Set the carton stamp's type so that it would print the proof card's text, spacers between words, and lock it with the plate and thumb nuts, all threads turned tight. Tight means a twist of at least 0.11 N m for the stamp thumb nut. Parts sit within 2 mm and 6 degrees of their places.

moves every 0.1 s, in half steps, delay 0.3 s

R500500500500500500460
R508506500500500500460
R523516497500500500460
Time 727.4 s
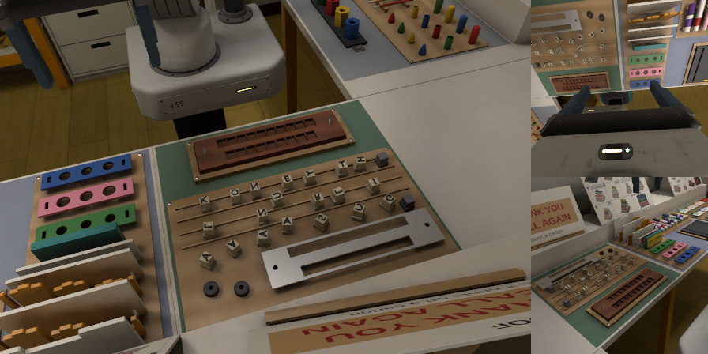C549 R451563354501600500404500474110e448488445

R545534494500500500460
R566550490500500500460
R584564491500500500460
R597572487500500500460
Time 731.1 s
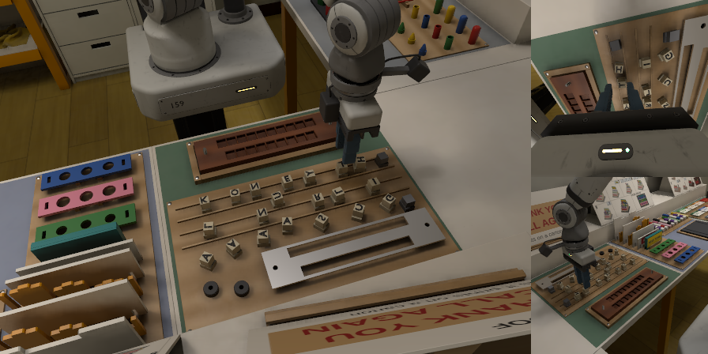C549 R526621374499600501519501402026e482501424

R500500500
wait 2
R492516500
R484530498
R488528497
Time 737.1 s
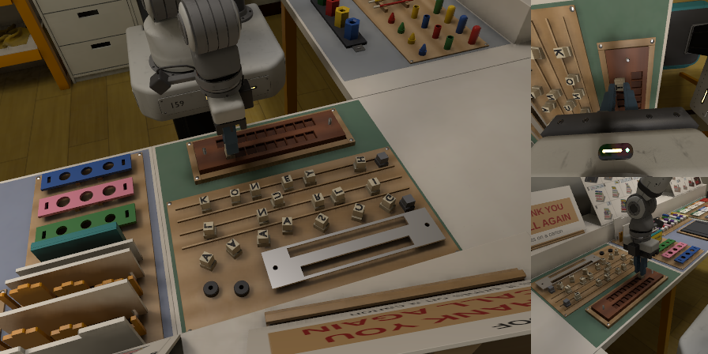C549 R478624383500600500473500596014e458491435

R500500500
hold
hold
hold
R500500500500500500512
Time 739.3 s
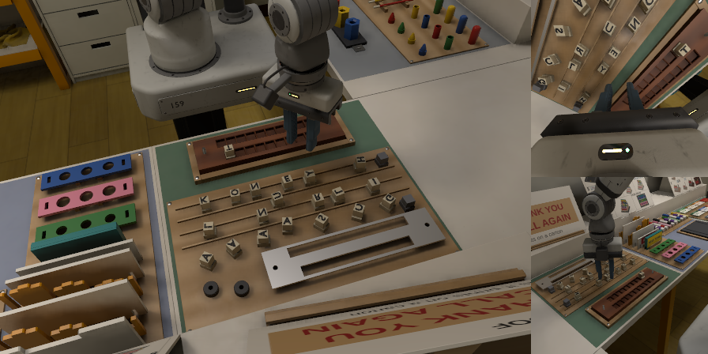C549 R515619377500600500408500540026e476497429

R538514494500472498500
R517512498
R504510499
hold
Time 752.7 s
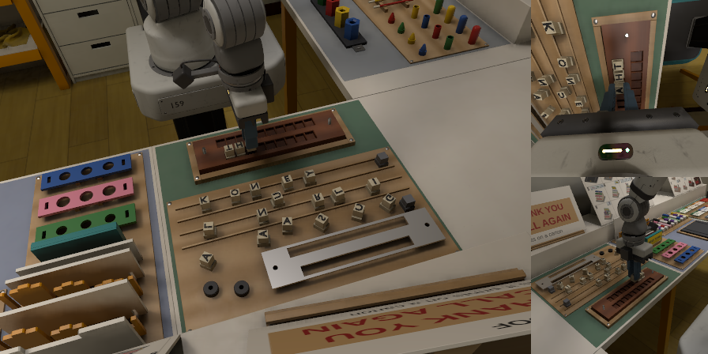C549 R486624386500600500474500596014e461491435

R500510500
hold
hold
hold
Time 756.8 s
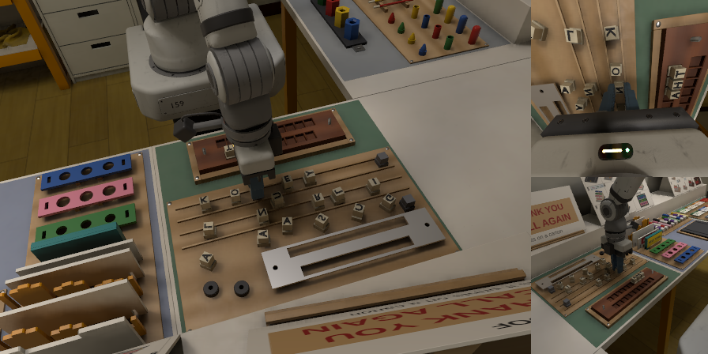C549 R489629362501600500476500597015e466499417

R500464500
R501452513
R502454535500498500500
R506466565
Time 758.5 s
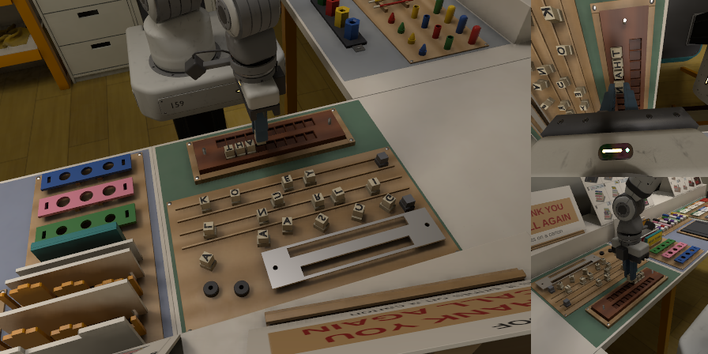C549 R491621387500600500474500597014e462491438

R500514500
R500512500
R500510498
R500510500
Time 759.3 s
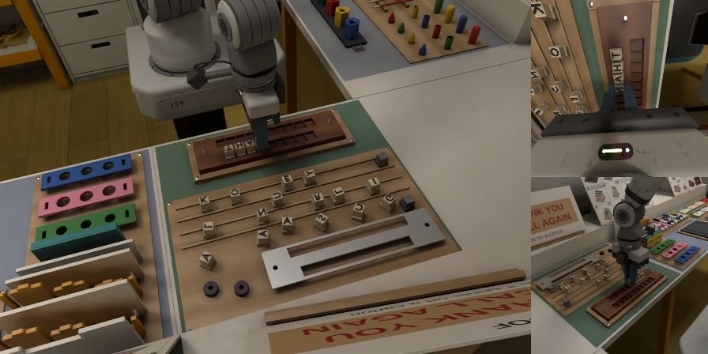C549 R491626387500600500474500597014e464492434

R500500500500500500512
hold
hold
hold
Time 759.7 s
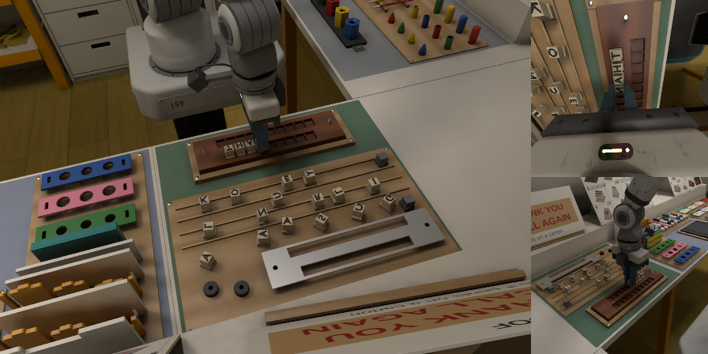C549 R491626387500600500474500597014e464492433

R500496500
R500482500
R497468497
R486468482
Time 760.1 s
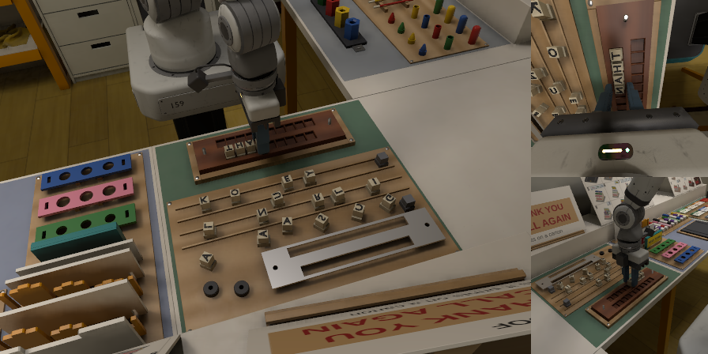C549 R491626387500600500474500597026e464492433

R472476461
R452486432
R433494409
R425504399
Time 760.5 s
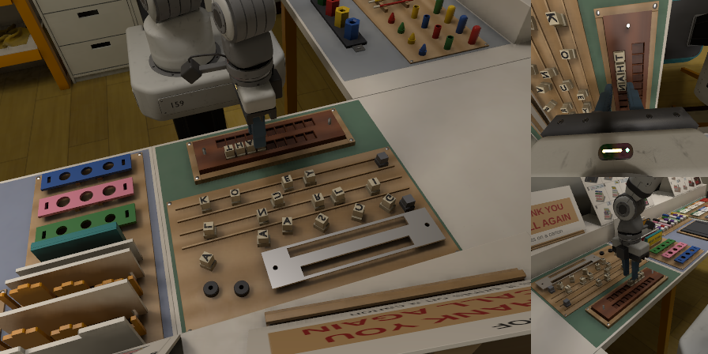C549 R489621384500600500474500597026e462491437

R430512404
R445518426
R463520448
R482514473
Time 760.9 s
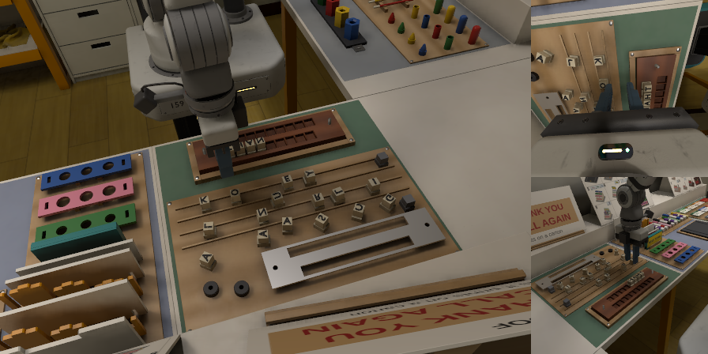C549 R475620365501600500474500597026e458493428

hold
R500502500
hold
hold
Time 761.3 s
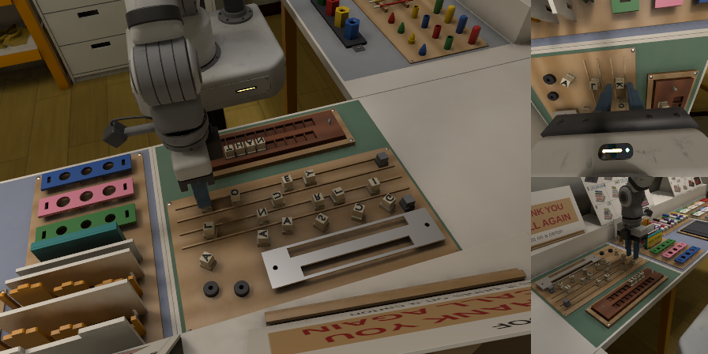C549 R468623356501600500474500597026e456497418

hold
R502514502
R502528502
R502528500
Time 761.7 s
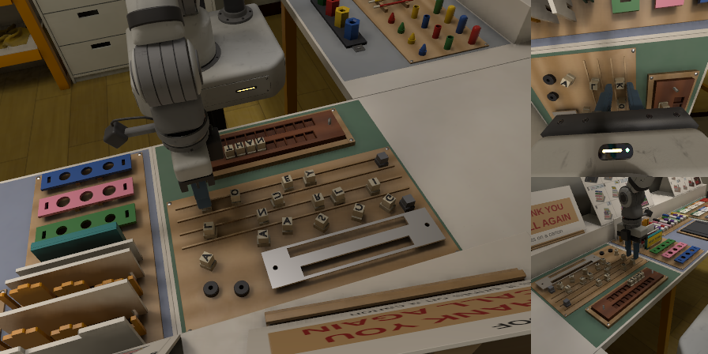C549 R468624356500600500474500597026e456497418

R500516500
hold
R500500500
hold
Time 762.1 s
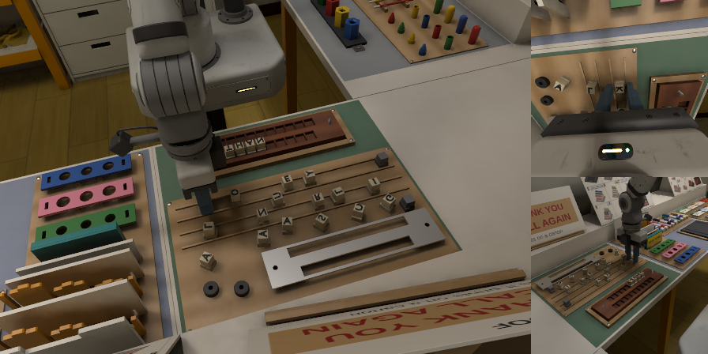C549 R468628356500600500474500597026e457499415

hold
R500500500500500500474
hold
hold
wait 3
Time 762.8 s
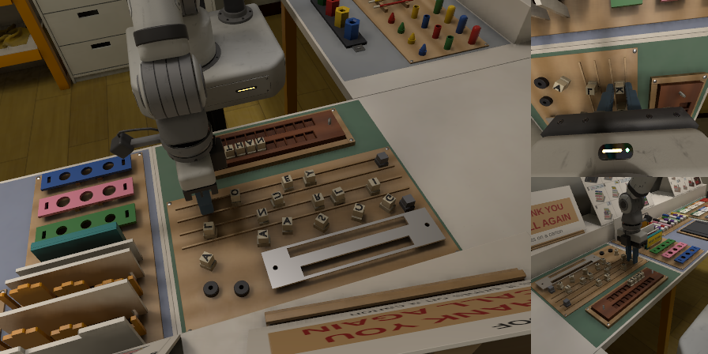C549 R468629356500600500474500597016e457499415

R500486500
R500464500
R506452508
R516454520
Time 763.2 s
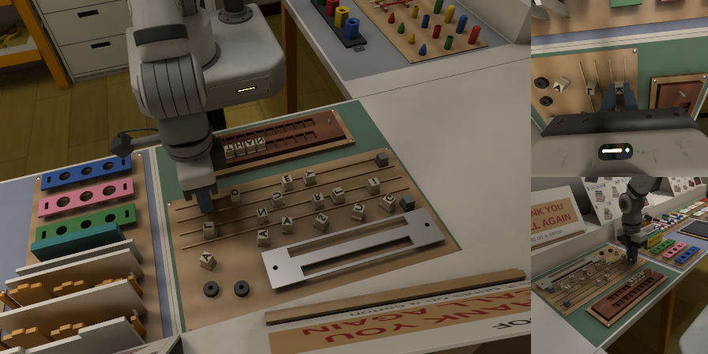C549 R468628356500600500474500597014e457499415

R530464538
R548476558
R563486576
R574494587
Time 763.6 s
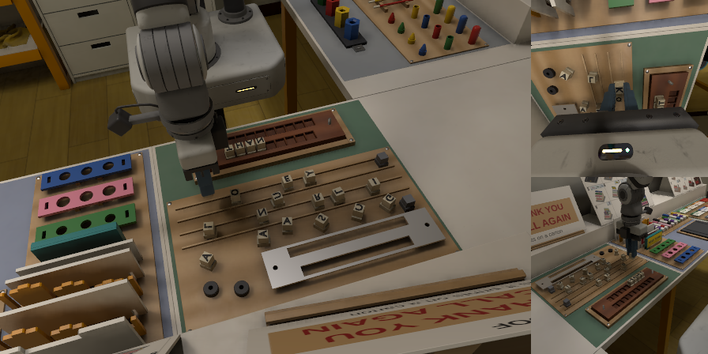C549 R471619359500600500474501597014e457496422

R574500589
R566506581
R551510563
R537512545
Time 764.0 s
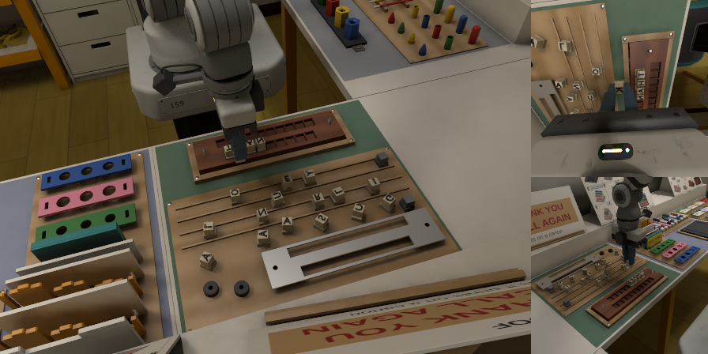C549 R485617375500600499474500597014e459492433

R523512526
R510512510
R502510502
R500508500
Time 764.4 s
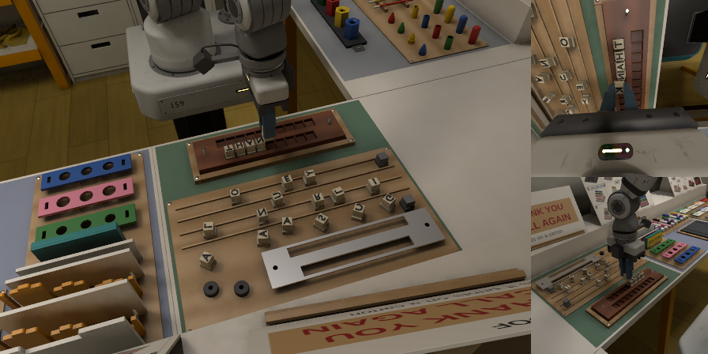C549 R495619387500600500474500597014e462491439

hold
hold
hold
R500508500
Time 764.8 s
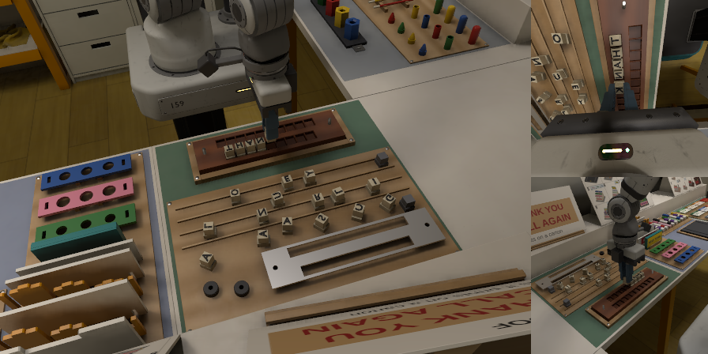C549 R496621388500600500474500597014e464491438

R500516500
R500516500
R500512500
R500512500
R500512500
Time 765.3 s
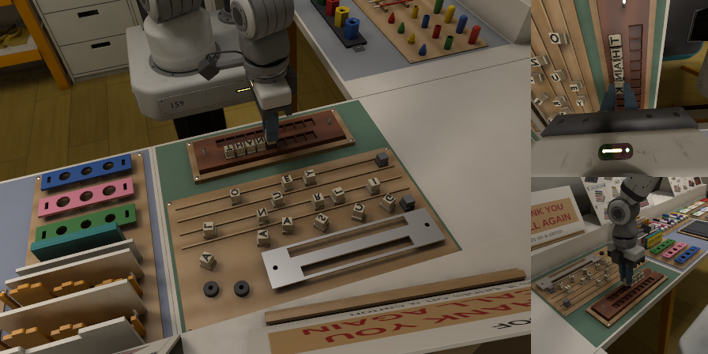C549 R496623388500600500474500597014e464492436

R500510500
R500510500
R500508500
hold
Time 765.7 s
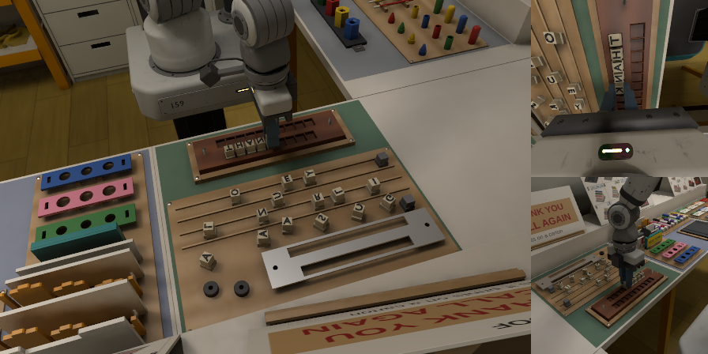C549 R496625388500600500474500597014e466493434

hold
R500500500500500500512
hold
hold
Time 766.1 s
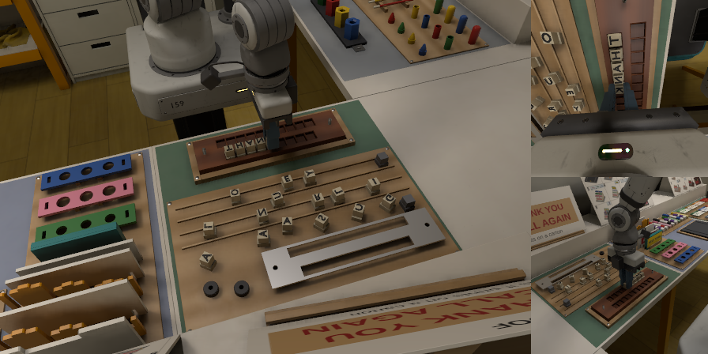C549 R496627388500600500474500597014e466493433

hold
R500496500
R500482500
R502466500
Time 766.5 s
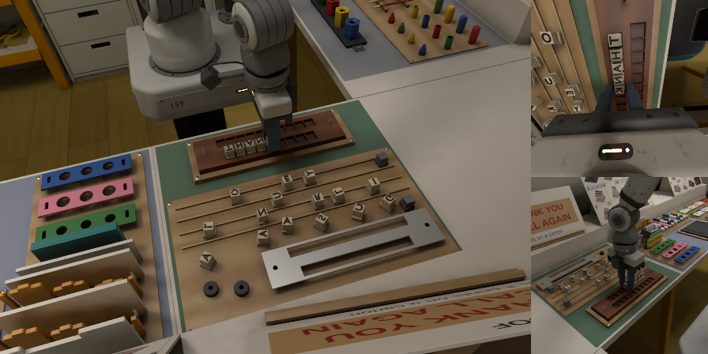C549 R496627388500600500474500597026e466493433

R513466497
R530476493500498500500
R556486486
R575492484500496500500
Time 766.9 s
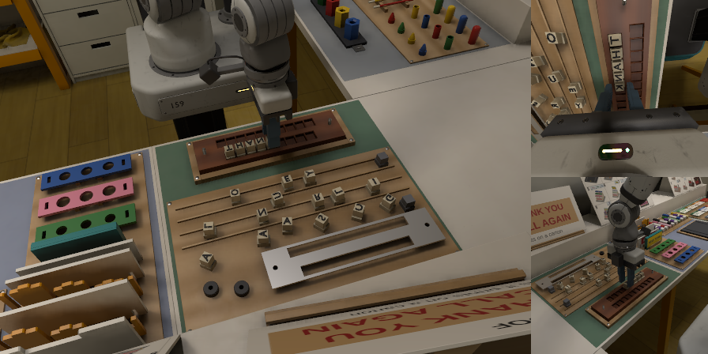C549 R496622388500600500474500597026e464491437

R593496480
R604498477500496500500
R608500478500494498500
R605504479500494498500
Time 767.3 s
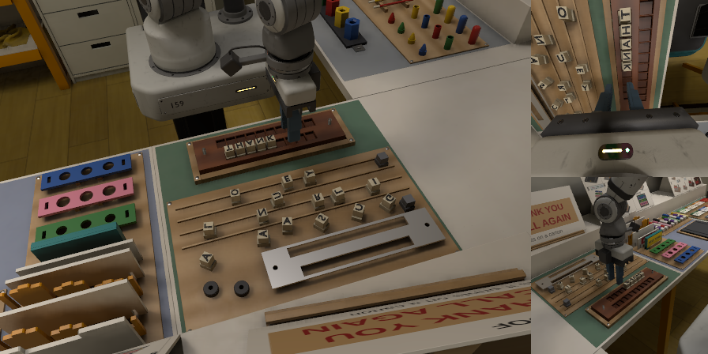C549 R506619386500600500472500596026e468493435

R595506479500496498500
R582510482500496500500
R560514487
R539516492
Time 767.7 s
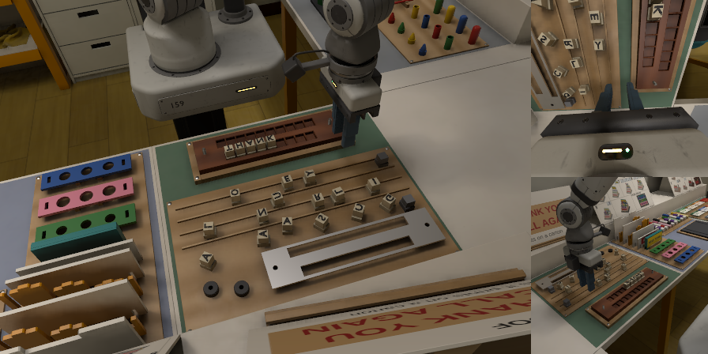C549 R529619381500600500469500595026e481498429

R517512496
R504508499
R500506500
R500504500
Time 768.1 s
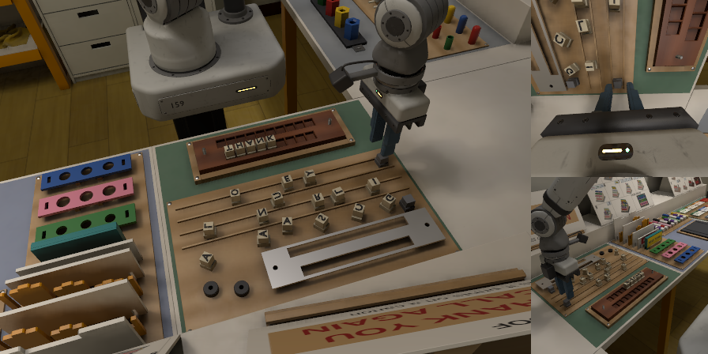C549 R543622377500600500467500594026e490505425

R500502500
hold
hold
R500516500
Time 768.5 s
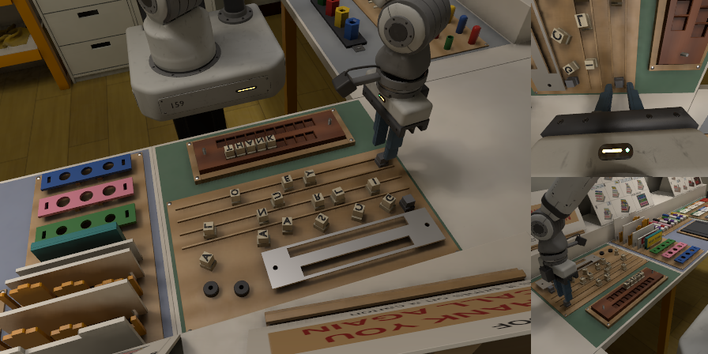C549 R543623377500600500467500594026e491505424

R502530500
R502526500
R500514500
hold
hold
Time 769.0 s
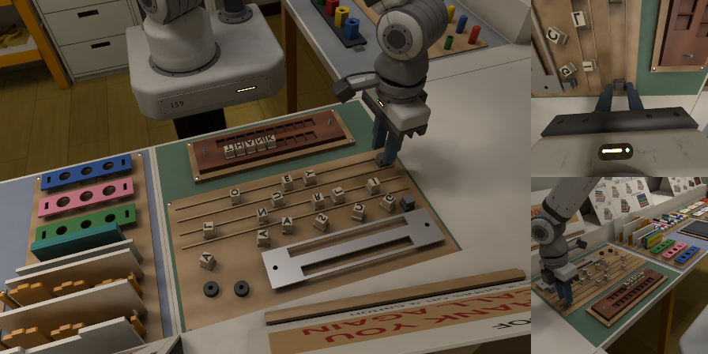C549 R543627377500600500467500594026e493507423

hold
hold
R500500500500500500474
hold
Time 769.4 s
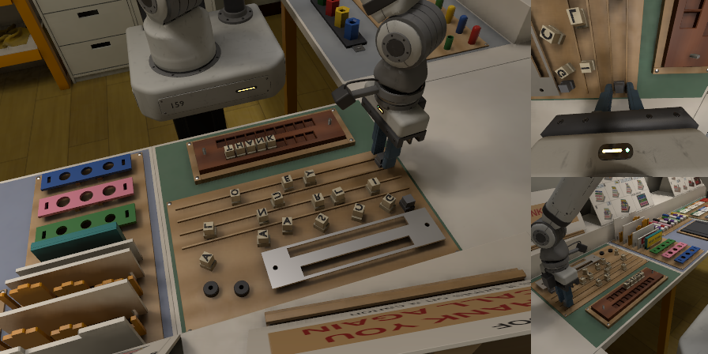C549 R543628377500600500467500594026e493507422

hold
hold
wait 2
R500486500
R500464500
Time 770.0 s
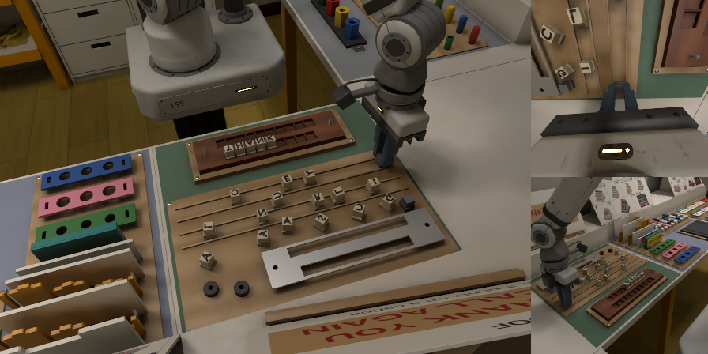C549 R543629377500600500467500594014e493507422

R493452503
R480454506
R461466509500502500500
R441476515
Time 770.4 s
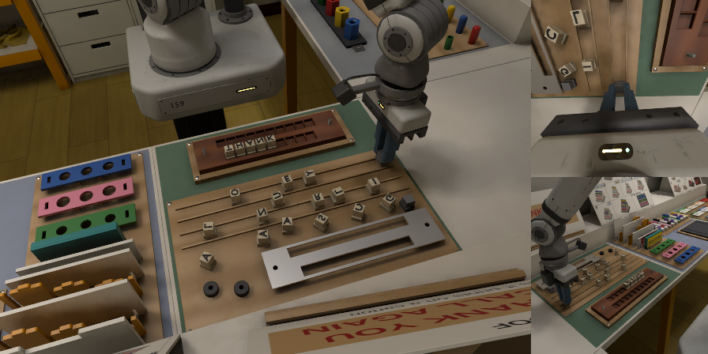C549 R543625377500600500467500594014e492506423

R421486521500504500500
R410492525500504500500
R403498527500504500500
R402500527500506500500
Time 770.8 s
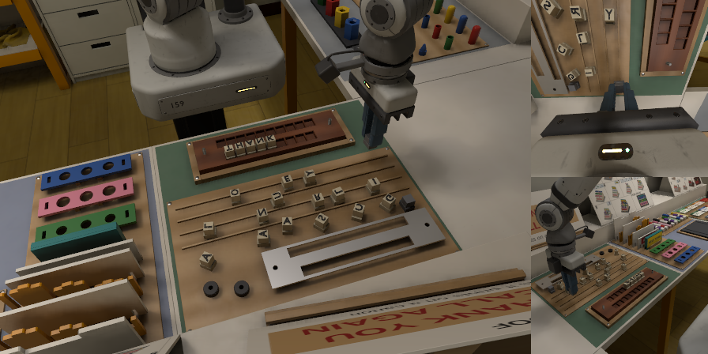C549 R536618379501600500468500595014e484500428

R406502524502506502500
R417506522502504502500
R436510518500502502500
R456510513
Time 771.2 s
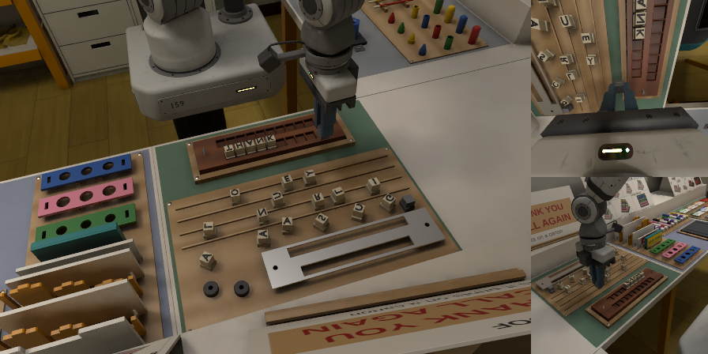C549 R516617385501600500471501596014e472494435

R474512506500502500500
R489512504
R498510500
R500506500
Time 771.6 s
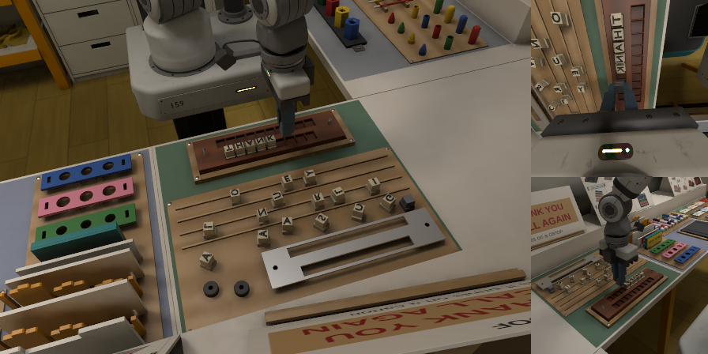C549 R501619389501600500473500596014e465491439

R500504500
hold
hold
hold
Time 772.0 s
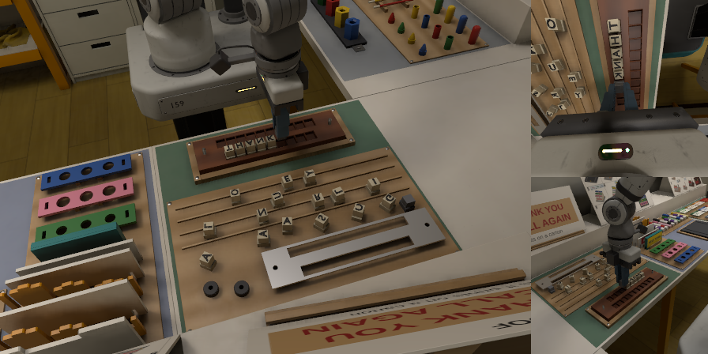C549 R500621389501600500474500597014e465492437

R500506500
R500514500
R500516500
R500514500
R500512500
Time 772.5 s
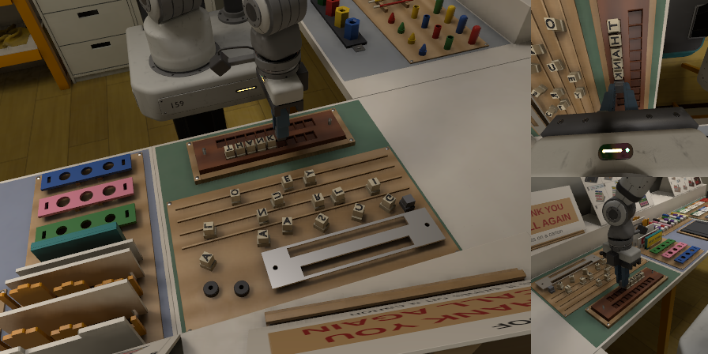C549 R500622389501600500474500597014e466492437

R500510500
R500510500
R500510500
hold
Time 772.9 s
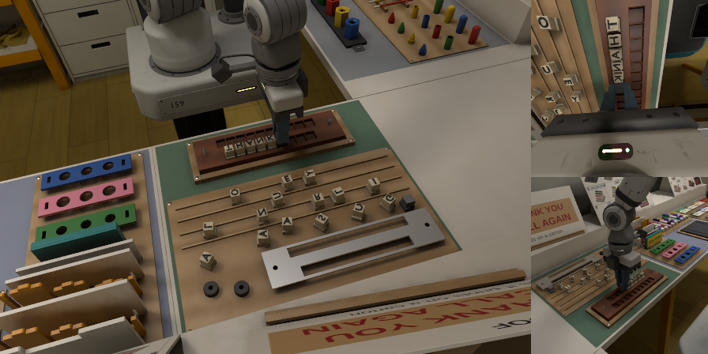C549 R500625389501600500474500597014e467493435

hold
R500502500500500500512
hold
hold
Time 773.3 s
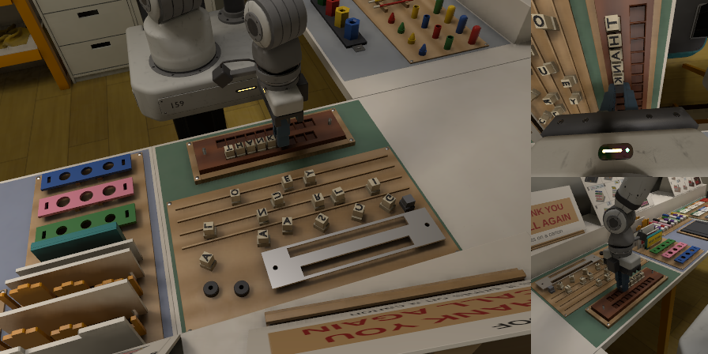C549 R500627389501600500474500597014e468493433

hold
R500496500
R500480500
R500466498500498500500
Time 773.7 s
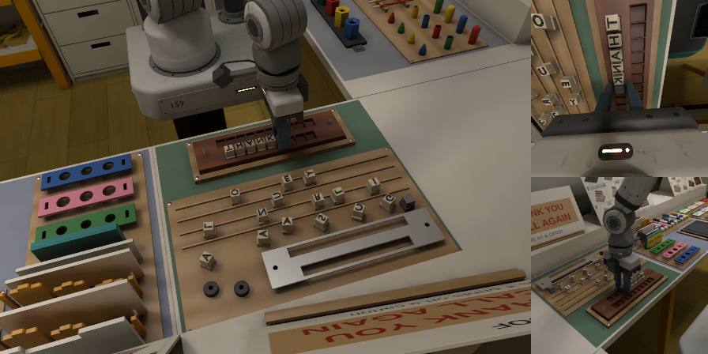C549 R500627389501600500474500597026e468493433

R503466495500490500500
R505474489500478500500
R511484480500460500500
R515490473500444500500
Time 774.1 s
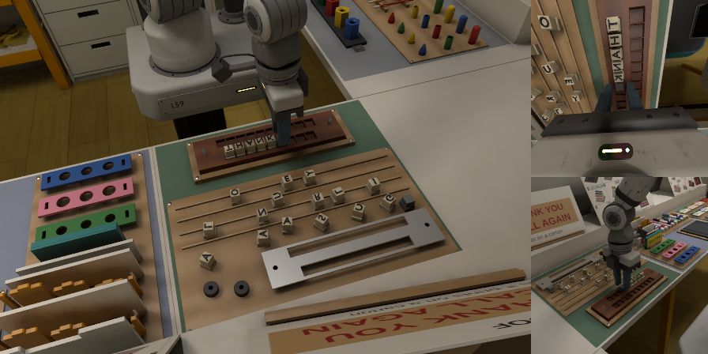C549 R500623389501600500474500596026e467492436

R518498467500432500500
R521500464500424500500
R521500462500420500500
R521500464500418500500
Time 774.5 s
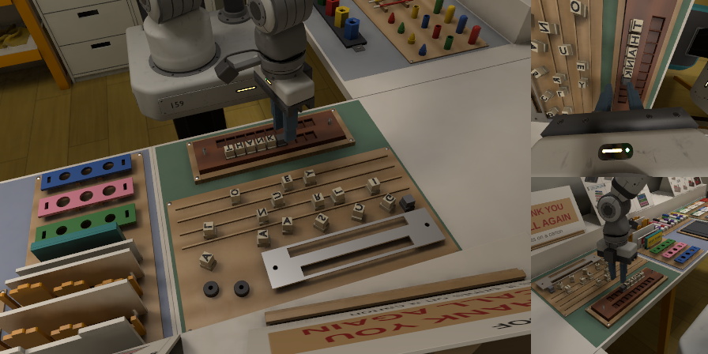C549 R503619384501600500443500582026e467493435

R521500462500418500500
R521502464500420500500
R518508467500430500500
R515514471498440500500
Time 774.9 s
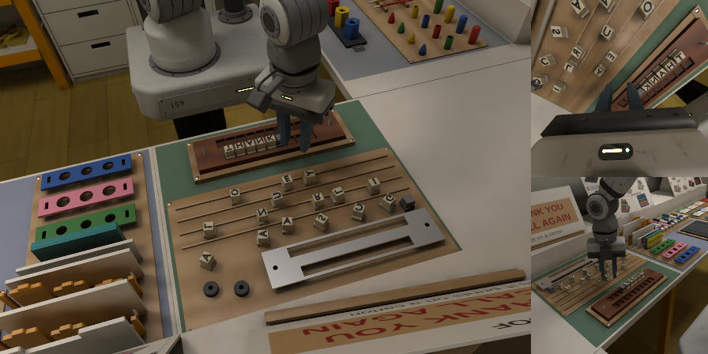C549 R506619377501600500410500543026e470495430

R511518478498454500500
R507518487500470500500
R503512495500486500500
R500506498
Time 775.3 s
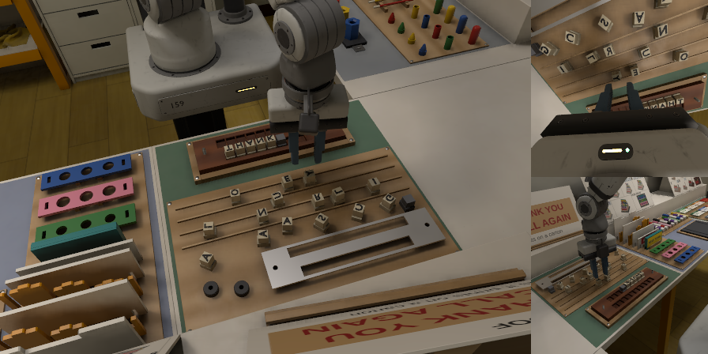C549 R510621370500600500400500492026e473498425

R500502500
hold
hold
hold
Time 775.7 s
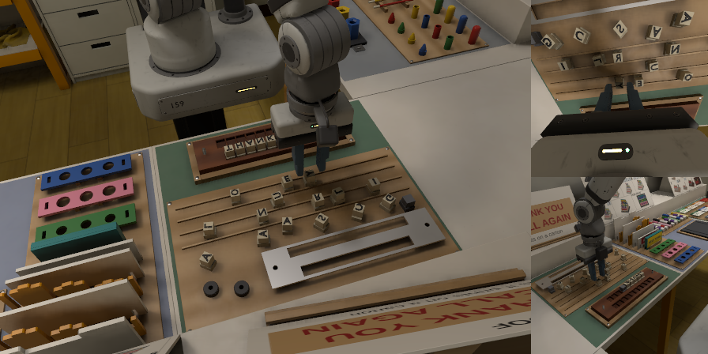C549 R511623368500600500403500478026e475499422

R500514500
R500528500500498500500
R500526500
R500514500
hold
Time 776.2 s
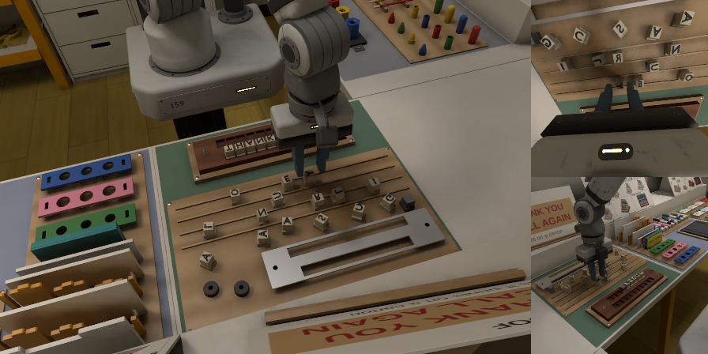C549 R511625368500600500402500478026e475500421

R500502500
hold
hold
R500500500500500500474
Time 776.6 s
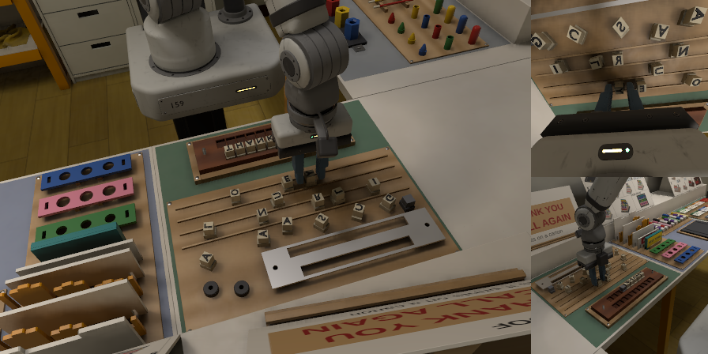C549 R511628368500600500403500477026e477501419

hold
hold
hold
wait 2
R500496500
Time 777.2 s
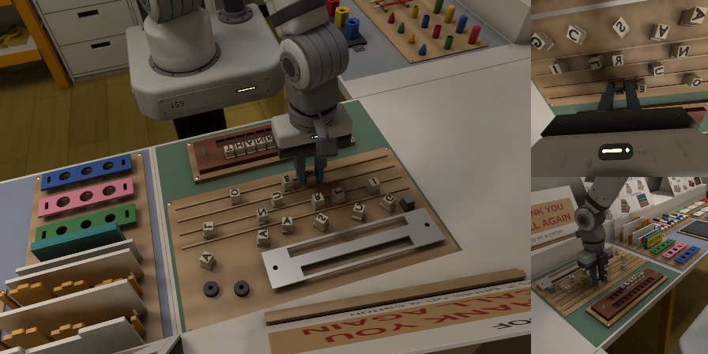C549 R511629368500600500403500477016e477501419

R500476500
R500456502
R499450506500490500500
R497458512500476500500
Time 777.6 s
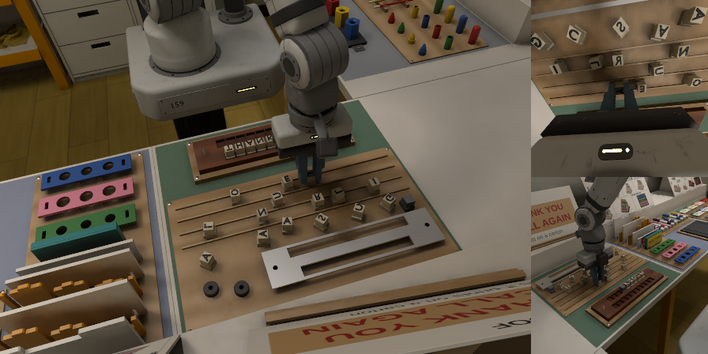C549 R511628368500600500403500477014e477501419

R494472519500458500500
R489482528500442500500
R488490536500428500500
R489496540502420500500
